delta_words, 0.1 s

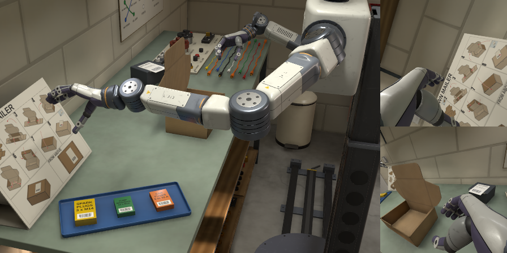R 166 681 1903, -20 63 -75, -98 -14 15, 52, tips 15 14 124, 21 80 125, 4 80 126, -12 81 121, -27 83 109. L -343 606 1198, -73 67 -15, 62 55 -56, 94, tips 15 8 124, 21 -101 126, 4 -101 125, -12 -102 121, -28 -101 104. Base. Camera 1704, 1 47 88, 100 -1 0

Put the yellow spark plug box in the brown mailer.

R right 0 open 1t500500500i500500500m500500499r500500500l500500500 L left 6 down 38 near 63 tipaway 9 ccw 17 tipright 11 close 1t500500500i500500499m500501500r500500500l500500501 B500500500
